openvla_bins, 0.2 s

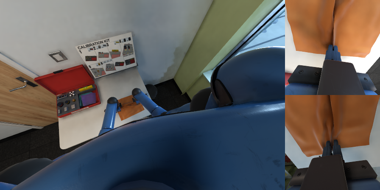R -47 72 984, 0 40 91, -39 -84 37, 9. L -229 143 953, -1 41 91, 39 84 -37, 2. Base. Head -22 66. Camera 942, 0 -41 -91

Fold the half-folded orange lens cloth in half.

128 124 121 128 128 128 19 128 124 120 128 128 128 11 128 128 128 128 128
